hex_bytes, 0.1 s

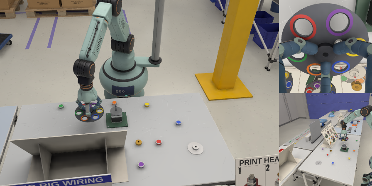R -224 881 985, 0 100 0, 90 0 -43, 27, tips 0 -22 131, 19 11 132, -17 10 132. Base. Camera 990, 1 61 79, 100 -2 0

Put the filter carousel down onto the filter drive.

8748997C37F47FB64BE94800800800800800800800800800800800800
